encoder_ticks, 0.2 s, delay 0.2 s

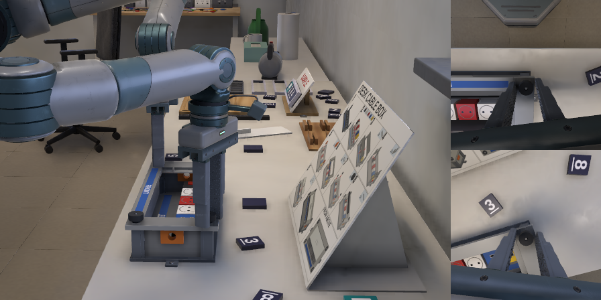R joints 87 49 -88 100 -92 91 76, 614 -305 84, 0 0 -100, -43 -90 0, 37. L joints 107 18 -112 117 -83 68 -77, 486 30 83, 0 1 -100, -15 99 1, 37. Torso joints 599. Base. Camera 672 -1434 533, -3 96 -28, 100 3 0
3042,2611,1052,3191,1003,3083,2917,37,3270,2254,768,3380,1109,2823,1172,37,599,0,0,2048

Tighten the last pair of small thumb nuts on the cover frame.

3054,2612,1037,3193,1007,3073,2215,37,3304,2241,729,3380,1130,2783,1868,37,598,0,0,2048
